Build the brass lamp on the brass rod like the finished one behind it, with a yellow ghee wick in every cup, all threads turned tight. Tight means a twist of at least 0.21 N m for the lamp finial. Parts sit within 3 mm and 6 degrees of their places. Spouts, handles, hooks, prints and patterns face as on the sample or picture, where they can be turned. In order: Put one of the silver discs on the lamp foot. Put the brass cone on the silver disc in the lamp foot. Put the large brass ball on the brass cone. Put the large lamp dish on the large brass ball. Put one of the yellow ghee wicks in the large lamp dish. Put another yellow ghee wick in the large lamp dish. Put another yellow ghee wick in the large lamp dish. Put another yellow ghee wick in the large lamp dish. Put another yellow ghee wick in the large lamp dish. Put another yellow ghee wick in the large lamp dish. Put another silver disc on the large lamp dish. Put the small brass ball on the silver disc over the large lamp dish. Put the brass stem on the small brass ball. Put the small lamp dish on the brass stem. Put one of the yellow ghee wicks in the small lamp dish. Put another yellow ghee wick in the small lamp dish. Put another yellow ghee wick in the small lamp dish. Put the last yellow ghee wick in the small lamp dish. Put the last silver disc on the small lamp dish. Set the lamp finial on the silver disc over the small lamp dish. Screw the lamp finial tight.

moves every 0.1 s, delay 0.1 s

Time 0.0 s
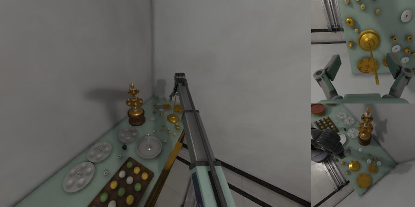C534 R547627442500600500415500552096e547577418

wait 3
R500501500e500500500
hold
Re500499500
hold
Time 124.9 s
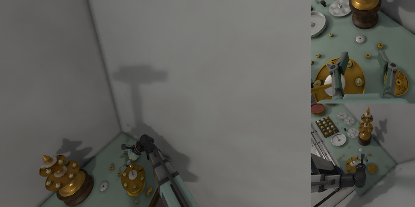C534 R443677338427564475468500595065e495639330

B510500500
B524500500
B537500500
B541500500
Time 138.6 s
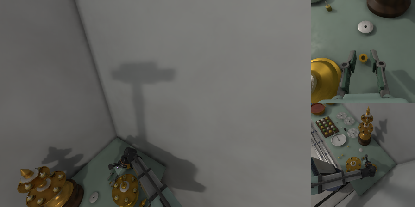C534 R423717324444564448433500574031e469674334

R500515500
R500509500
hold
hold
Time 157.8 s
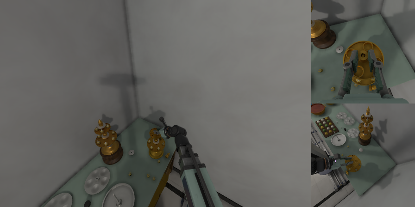C534 R501658385446560558573500568022e535625327

R501511499
R500506499
hold
hold
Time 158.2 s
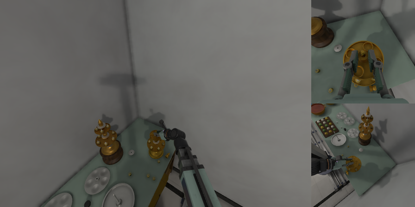C534 R502663385446560559574500568022e535629326

hold
R500499500500500500500
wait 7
R500500500500500500513
hold
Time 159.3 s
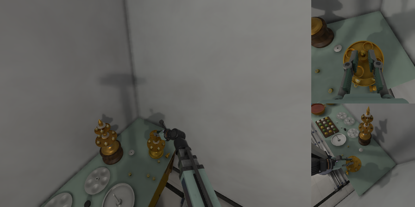C534 R501663385446560559574500568022e535629327

hold
hold
R501499498
R506495494
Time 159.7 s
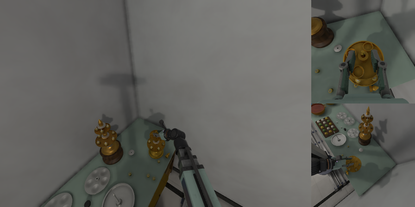C534 R501663385446560559574500568036e535629327

R511489488
R515480480499500500500
R514473473497500498500
R504472467493500494500
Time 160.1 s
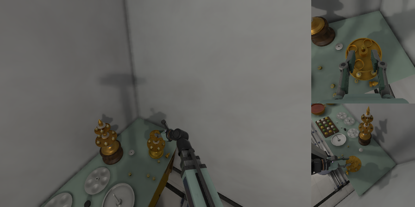C534 R505658380446561559574500567036e538626323

R493480464489500490500
R484503464486500487500
R480526465485500486500
R480545466484500485500
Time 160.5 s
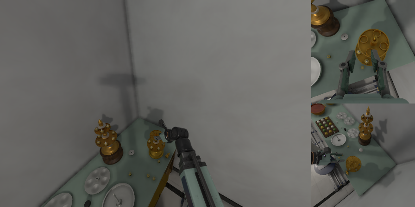C534 R503654371454574549573500568036e535616319

R480553467484500485500
R482557468484500486500
R483558469484500486500
R484558470484500487500
